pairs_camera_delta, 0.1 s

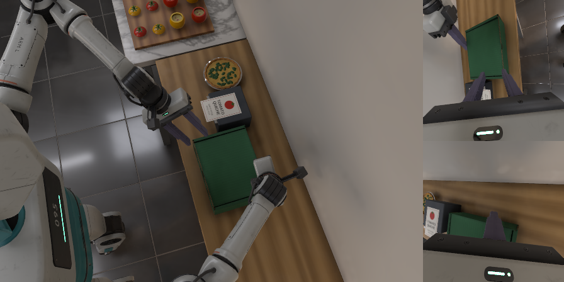R 166 93 1111, 12 -9 99, 28 96 6, 0. L -46 -14 1070, 50 48 72, -85 45 29, 49. Base. Camera 1962, 0 -38 -92

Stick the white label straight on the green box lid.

R: position x=+0 y=+0 z=+0 rotation rx=+0.0 ry=+0.1 rz=+0.0 | L: position x=-4 y=-35 z=+17 rotation rx=-0.5 ry=+8.1 rz=-0.1 grip=-6
